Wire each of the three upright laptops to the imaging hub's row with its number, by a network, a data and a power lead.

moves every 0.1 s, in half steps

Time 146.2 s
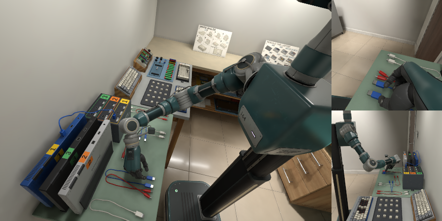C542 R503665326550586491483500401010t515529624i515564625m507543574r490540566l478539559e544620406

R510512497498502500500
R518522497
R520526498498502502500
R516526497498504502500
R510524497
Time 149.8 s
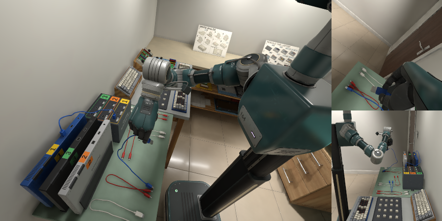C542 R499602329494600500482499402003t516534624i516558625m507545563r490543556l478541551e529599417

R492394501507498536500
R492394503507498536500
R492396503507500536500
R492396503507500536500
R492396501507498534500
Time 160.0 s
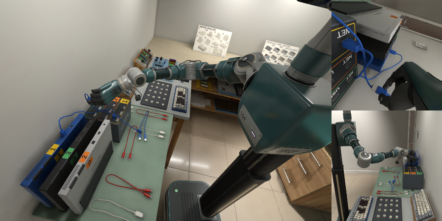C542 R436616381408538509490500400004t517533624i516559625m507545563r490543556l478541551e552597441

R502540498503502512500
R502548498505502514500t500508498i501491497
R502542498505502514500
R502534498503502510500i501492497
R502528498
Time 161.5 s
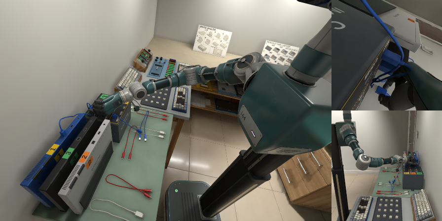C542 R435630382405528512488502401004t517533624i516558625m507545563r490543556l478541551e555602438

R504504496
R504504498t500509497i501491497
R504506498t501511497i502489497
R504508498t501513496i502488496
R504508496t501514496i502486495
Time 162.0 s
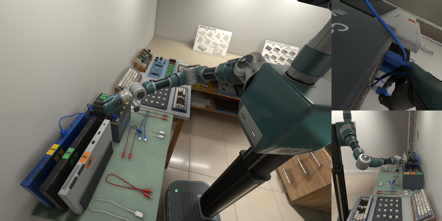C542 R435631382405528512488502401003t516533624i516558625m507545563r490543556l478541551e554602438

R504510496t502516495i503484494
R504512496t503518494i503482493
hold
R504510498t505517494
hold
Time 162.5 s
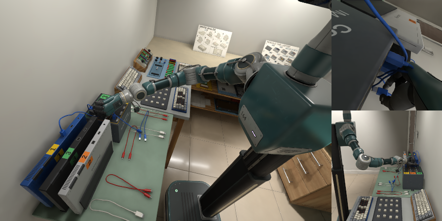C542 R435631382405528511489502401003t514534624i516558625m507545563r490543556l478541551e554602438

hold
hold
hold
hold
hold
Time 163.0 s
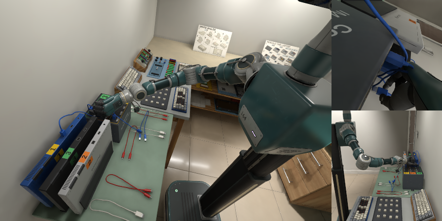C542 R435631382405528511489502401003t514534624i516558625m507545563r490543556l478541551e554602438

R504502498
R504496498t506517494
R504494498
R504494496
R505498494496502502500
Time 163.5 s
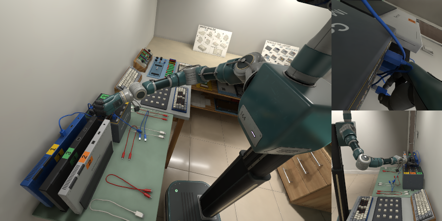C542 R435630382405528512488502401003t518534624i516558625m507545563r490543556l478541551e555602438

R505502494494504502500
R506504496
R504506496
R504510496500500500500
R504512496
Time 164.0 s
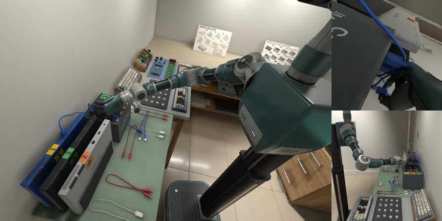C542 R435631382405528512487499401003t517534624i516558625m507545563r490543556l478541551e556604438

R504512496
R504514496
hold
hold
hold
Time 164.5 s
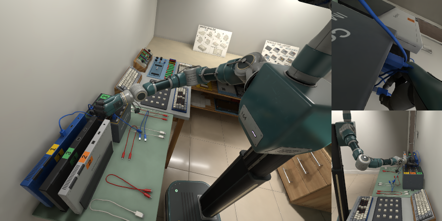C542 R435631382405528512487499401003t515534624i516558625m507545563r490543556l478541551e555603438

R504504498
R504496498
R504494498
R504494496
R503498490502502502500
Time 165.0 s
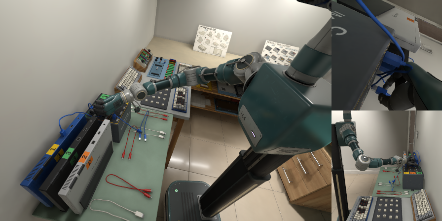C542 R435630382405528512487499401003t518534624i516558625m507545563r490543556l478541551e556603438

R503500486506502502500
R503504488
R504506494502502500500
R504508496
R504510498
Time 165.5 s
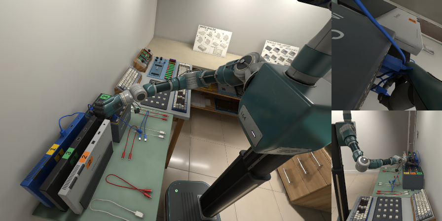C542 R435631380405528514486501401003t519534624i516558625m507545563r490543556l478541551e556607435

R504512498t500517494
R504514498
hold
hold
hold
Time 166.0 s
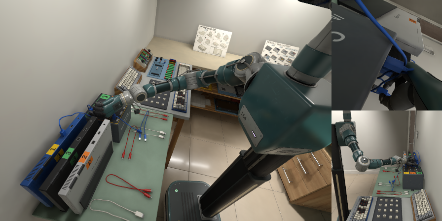C542 R435631380405528514486501401002t516534624i516558625m507545563r490543556l478541551e556607435

hold
R504494500e506508498
R504476498
R504460496
R504450496t502514496i503485494
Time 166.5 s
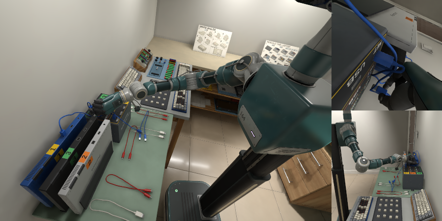C542 R436626380405528514486501401003t518534624i516558625m507545563r490543556l478541551e557608434

R502454500t501508498i502490497
R500460504500498502500t500506498i501492497
R500462506t500507498
R501464508502498500500
R500476504t500508498
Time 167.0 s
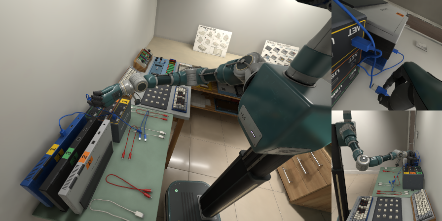C542 R435616382405528513487502401004t518532624i516558625m507545563r490543556l478541551e556604438

R502490498500498500500
hold
hold
R502518496504500502500
R502538496508500499500
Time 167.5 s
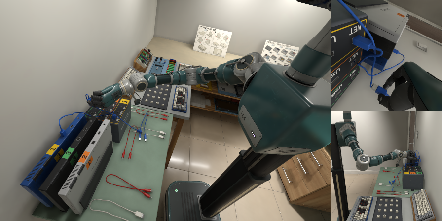C542 R435619382405527513488504401004t518532624i516558625m507545563r490543556l478541551e555603438

R502546494510500499500
R502540496510502499500
R504534496
R504526498
R502518498
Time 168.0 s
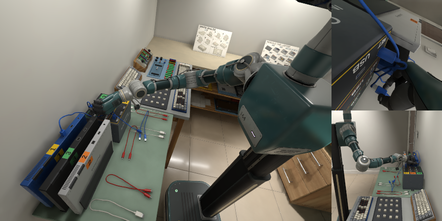C542 R435628382405527515487509401004t518532624i516558625m507545563r490543556l478541551e556606436

R502514498t499508498
hold
hold
hold
hold
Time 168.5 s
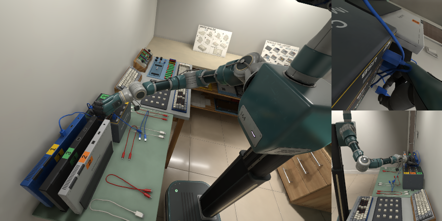C542 R435630382405528515487509401004t517532624i516558625m507545563r490543556l478541551e556607435

hold
R502496498
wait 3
R504500496
R504504496
R504506498
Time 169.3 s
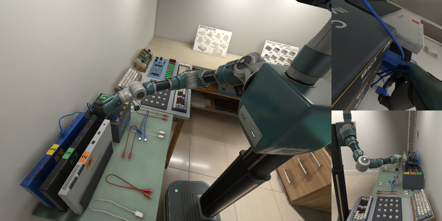C542 R435630381405528515487509401004t517532624i516558625m507545563r490543556l478541551e556607435

R502506498
R502506498
R504508498t499510497
R504508498502500500500t500511497i502490497
R504510498t501513496i502488496
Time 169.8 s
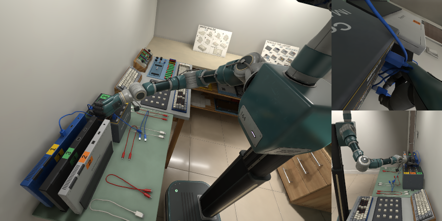C542 R435631382405528515487509401004t516533624i516558625m507545563r490543556l478541551e556607435

Rt502515496i503486495
Rt502516495i503484494
Rt502517494i503482493
hold
Rt503517494
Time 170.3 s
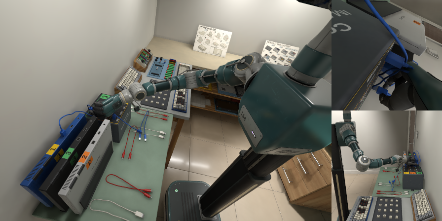C542 R435631381405528515487509401002t515534624i516558625m507545563r490543556l478541551e555606435

R502500498
R502494496e504506496
R504492496e504506496
R504492496500500502500e504502500
R502494500494502502500t501511497i502487496
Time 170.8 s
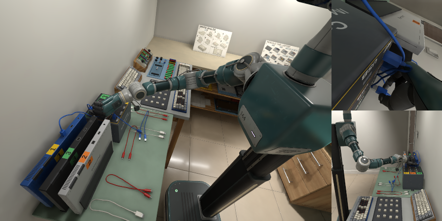C542 R435630381405528515487509401003t517534624i516558625m507545563r490543556l478541551e556607435

R500498502490502503500t501506498i501492497
R500502500492502503500
R500502500
R502504498t500508498
R502506498
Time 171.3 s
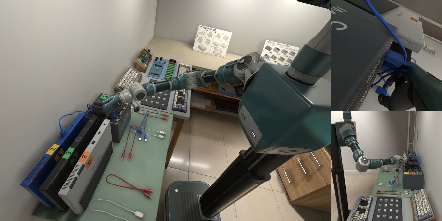C542 R434631382405527514486504401004t517532624i516558625m507545563r490543556l478541551e556607435

R502508498
R502508498t501510498i501492498
R504508498t502512497i501490497
Rt503513496i502488496
Rt504514495i503485494
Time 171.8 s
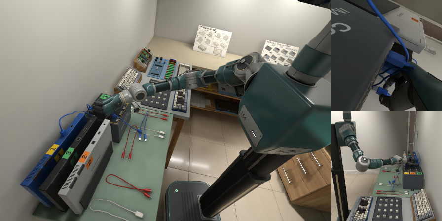C542 R434631382405527514486504401003t515533624i516558625m507545563r490543556l478541551e556607435

Rt504516495i503484494
Rt504518494i503482493
hold
Rt505518494i503483493
hold
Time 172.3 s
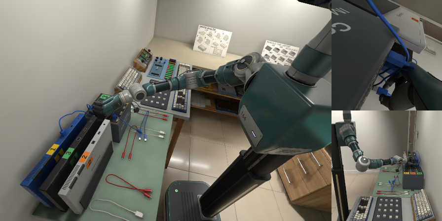C542 R434631382405527514486504401003t515533624i516558625m507545563r490543556l478541551e556607435

R504500496
R504494498
R504492498
hold
R510496495502498500500t502513496i501489496
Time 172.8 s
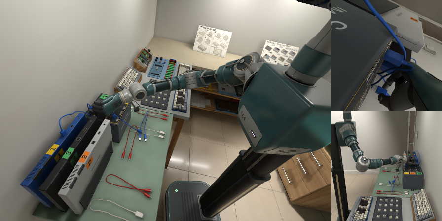C542 R434630382405528514486504401003t518533624i517558625m507545563r490543556l478541551e556607435

R514498495502496500500t501508498i500493498
R512500495
R506504496
R504506496
R504508496502498500500i501491497
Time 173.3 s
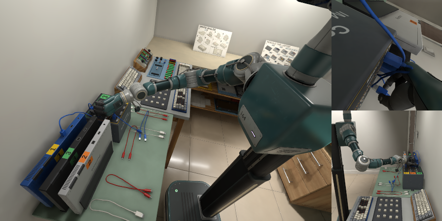C542 R436631381405527513488505401004t517533624i516559625m507545563r490543556l478541551e556606436

R504510498t502510497i502489496
R504512498t502512496i502487495
Rt502514495i502486495
R504510498t502516495i503484494
Rt502517494i503482493
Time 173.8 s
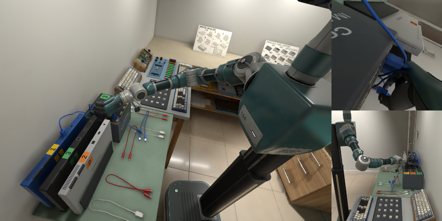C542 R436631381405528512489505401003t517534624i516558625m507545563r490543556l478541551e555604437

hold
hold
R504492500
R504474498
R504460496500502502500
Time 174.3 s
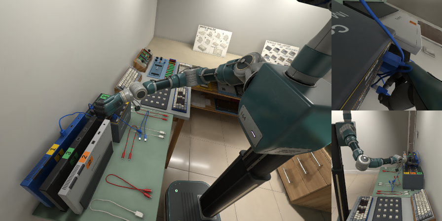C542 R436629381405528512489506401003t518534624i516558625m507545563r490543556l478541551e556604437

R504452496t500511497i502488496
R502454498502500502500t500507498i501492497
R500458500504498502500
R498460500506498500500e491486507
R498466500506500500500i501492498
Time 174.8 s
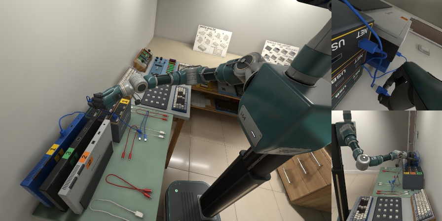C542 R436619382405527513489508401004t518533624i516558625m507545563r490543556l478541551e555603438

R500476498
hold
hold
hold
hold
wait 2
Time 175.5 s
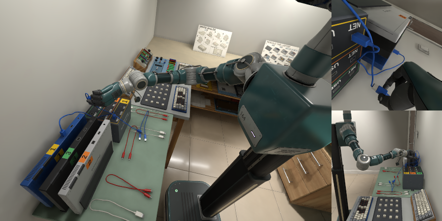C542 R435616382405527513489509401004t518533624i516559626m507545563r490543556l478541551e555603438

Rt499507498
hold
hold
R508520495503498514500
R512540495506498530500
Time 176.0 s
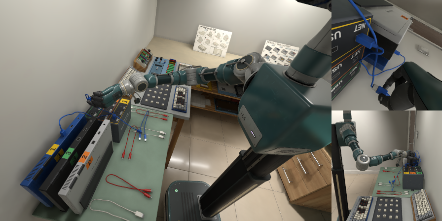C542 R436618382403521513489510401004t517533624i516559626m507545563r490543556l478541551e556603438

R514550495507498536500t500508498i502490497
R510542495505498536500t499507498i501491497
R508538497504498530500
R506534498504498524500t500508498
R506532496t500509498
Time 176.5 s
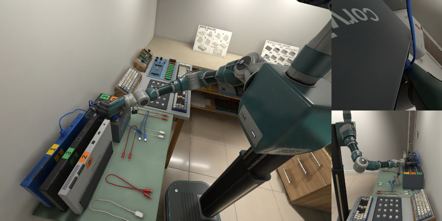C542 R437626381401495512488510401004t516533624i516558625m507545563r490543556l478541551e560608436

R506532496t501511497i502489496
R506532496t500513496i502488496
R508532497504500504500t500515495i502486495
Rt501517494i503484494
Rt501518494i503482493
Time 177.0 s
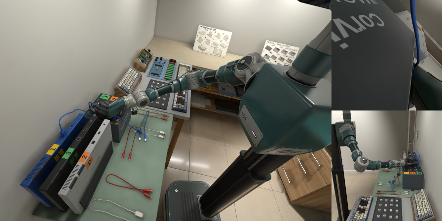C542 R436628381401497511489510401003t516534624i516558625m507545563r490543556l478541551e558607436

hold
hold
R506506498
R504490498505500508500
R504482496500502496500
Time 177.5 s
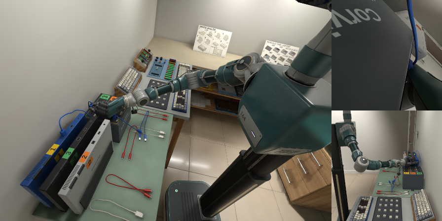C542 R436626381401499511489511401003t516534624i516558625m507545563r490543556l478541551e558607437

R504478496496502480500
R504478496496502470500
R502476498495502468500t501515495i503485494e485478509
R500480498493502468500t500509497i502491497e479476508
R498482498493502466500t499507498i501492498e473470508
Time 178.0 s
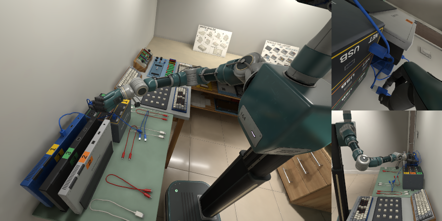C542 R436623381404527512490509401003t516533624i516558625m507545563r490543556l478541551e556604438

R496482498493500464500t500508498e468468507
R496482498493500464500i501492497
R496486500495500468500
R494488500496502474500
R494492500
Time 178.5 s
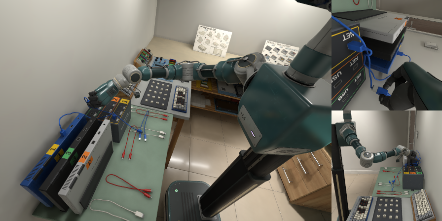C542 R434620382415552511491506401004t515533624i516558625m507545563r490543556l478541551e548597438

R494494498500500494500
R494496500
R492496499
hold
hold
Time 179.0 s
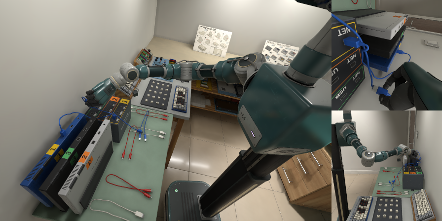C542 R432620382416554511491506401004t515533624i516558625m507545563r490543556l478541551e546596437

hold
R504510502506502500500
R506522505510504497500
R508528503512504497500
R506526502514504497500
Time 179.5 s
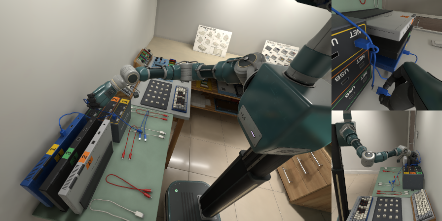C542 R433624383417554516489513401004t515533624i516558625m507545563r490543556l478541551e546597437

R504522500512504497500t502509498
R502518500510504499500
R504516500
R504514498504502500500
R502512498
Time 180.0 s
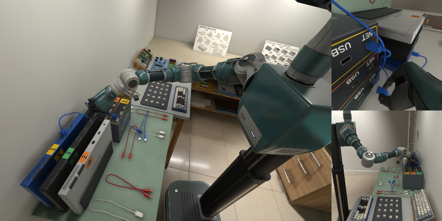C542 R433629384419554522487520403004t516533625i516559625m507545563r490543556l478541551e546599435

R502508498500500500500
hold
R504500498
hold
hold
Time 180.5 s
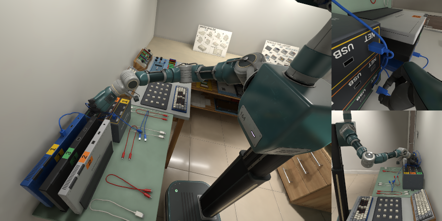C542 R433630384419554522487519403004t516533625i516559625m507545563r490543556l478541551e546599435

R504500504496490504500
R507500509495482506500
R507500515493478509500t501509497
R507502513493478509500t501511496i501490497
R503500514491480507500t501508497i501492498
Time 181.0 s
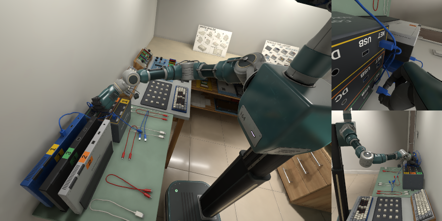C542 R434630386413549505502513401003t516534624i516559625m507545563r490543556l478541551e549596439

R501498512488482503500
R501496510486482501500
R503498510486484501500
R503498510486484499500
R501498510488484499500
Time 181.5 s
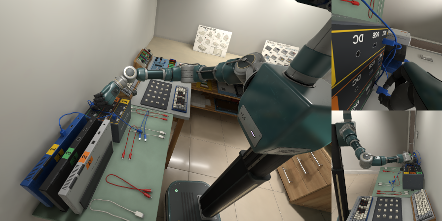C542 R434630389413549487515502401003t517534624i516559626m507545563r490543556l478541551e550600437

R501498510488482499500
R501498510490484499500
R500498504494490498500
hold
hold
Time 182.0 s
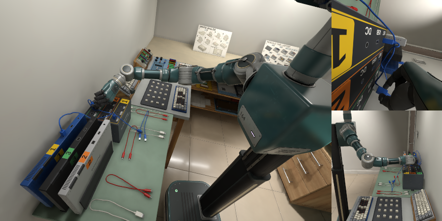C542 R434630390416548474526494404003t517534624i516559626m507545563r490543556l478541551e547602434

hold
R501496486510514495500
R500496472515526489500
R499494464511532493500t500508498i502490497
R499496464504534498500t500510497i502488496
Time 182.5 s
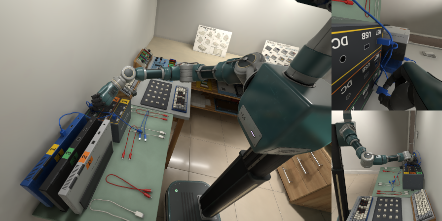C542 R433630386416554494508501400003t517533624i516559626m507545563r490543556l478541551e548599437

R500498470500532500500t499507498i501491497
R500496474500528500500i501492497e495482508
R501496482500518500500t500508498e494486504
R503496488498510500500
hold
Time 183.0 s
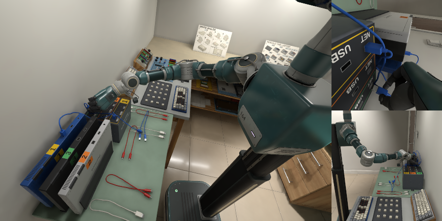C542 R433630382416554509490500400004t516533624i516558625m507545563r490543556l478541551e547595438

R504500496
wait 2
R502500498
R502502496
R502504496
R504506498
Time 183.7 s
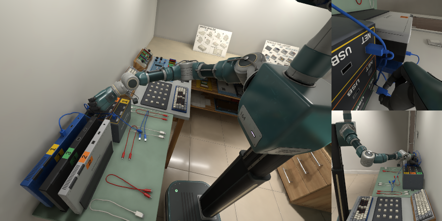C542 R432631382416554509490500400004t516533624i516558625m507545563r490543556l478541551e547596438

R504506498
R502506498
R502504498
R504506498t502509497i502491497
Rt502511497i502489496
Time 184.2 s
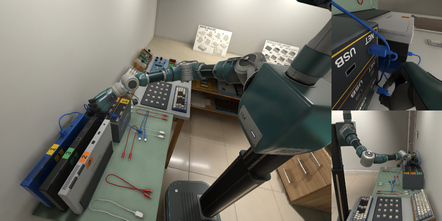C542 R432632382416553508490500400003t515533624i516559625m507545563r490543556l478541551e547596438

Rt503512496i502487495
Rt503514496i502485495
Rt504516495i503484494
Rt504517494i503482493
hold
